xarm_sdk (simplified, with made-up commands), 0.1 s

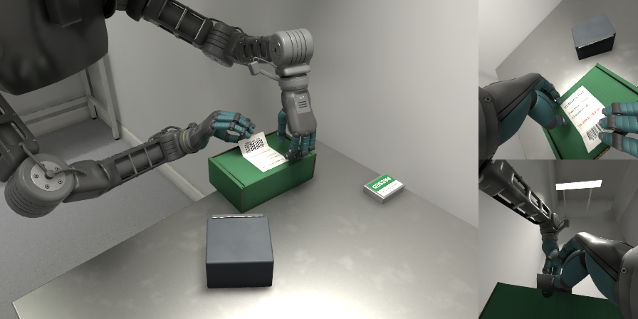R 523 95 117, 95 28 -14, 20 -19 96, 26, tips 15 24 125, 21 65 125, 4 65 125, -12 66 121. L 619 99 106, -25 14 -96, -77 57 28, 28, tips 15 -26 124, 21 -69 126, 4 -69 125, -12 -69 122. Camera 882 -613 630, -38 70 -60, 88 48 0
right.set_servo_cartesian([523.0, 95.3, 116.7, 98.2, -13.9, 104.5])
right.set_gripper_position(227)
right.move_thumb(14.6, 24.5, 124.6)
right.move_index(20.7, 64.8, 125.2)
right.move_middle(4.0, 65.3, 125.2)
right.move_ring(-12.3, 65.5, 121.5)
left.set_servo_cartesian([618.9, 99.4, 105.7, 163.5, -1.8, -126.1])
left.set_gripper_position(246)
left.move_thumb(14.7, -25.8, 124.5)
left.move_index(21.4, -68.6, 125.6)
left.move_middle(4.0, -68.6, 125.0)
left.move_ring(-12.4, -68.9, 121.8)

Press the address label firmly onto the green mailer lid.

right.set_servo_cartesian([523.0, 95.1, 116.4, 98.2, -13.9, 104.5])
right.set_gripper_position(232)
right.move_thumb(14.3, 23.6, 124.6)
right.move_index(20.5, 65.2, 125.0)
right.move_middle(4.0, 65.4, 125.1)
right.move_ring(-12.3, 65.6, 121.5)
left.set_servo_cartesian([642.5, 108.7, 104.0, 163.6, -1.7, -126.1])
left.set_gripper_position(325)
left.move_thumb(14.7, -21.6, 124.5)
left.move_index(21.4, -72.7, 125.7)
left.move_middle(4.0, -72.8, 125.0)
left.move_ring(-12.4, -73.0, 121.8)
